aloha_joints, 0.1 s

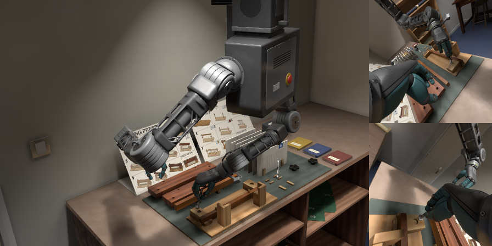R joints -10 5 -79 93 -55 -54 54, 170 188 133, 29 7 -95, 72 63 27, 0, tips 16 40 125, 24 55 125, 7 56 126, -10 41 59. L joints 22 53 -47 99 90 -82 -97, 362 245 203, 0 0 -100, 59 81 0, 27, tips 15 -25 125, 24 -67 125, 6 -68 125, -10 -40 66. Torso joints 757. Base. Camera -661 1316 1059, 57 -72 -39, -80 -60 -6
[0.391, 0.930, -0.817, 1.735, 1.574, -1.432, -1.698, 0.28, 0.015, -0.025, 0.125, 0.024, -0.067, 0.125, 0.006, -0.068, 0.125, -0.010, -0.040, 0.066, -0.173, 0.092, -1.383, 1.621, -0.957, -0.935, 0.949, 0.00, 0.016, 0.040, 0.125, 0.024, 0.055, 0.125, 0.007, 0.056, 0.126, -0.010, 0.041, 0.059, 0.757, 0.000, 0.000, 0.000]

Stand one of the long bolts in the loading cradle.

[0.390, 0.929, -0.818, 1.734, 1.574, -1.432, -1.698, 0.28, 0.015, -0.026, 0.125, 0.024, -0.067, 0.125, 0.006, -0.068, 0.125, -0.010, -0.040, 0.067, -0.164, 0.096, -1.385, 1.618, -0.939, -0.914, 0.939, 0.00, 0.016, 0.047, 0.123, 0.023, 0.053, 0.125, 0.006, 0.052, 0.124, -0.010, 0.041, 0.059, 0.757, 0.000, 0.000, 0.000]
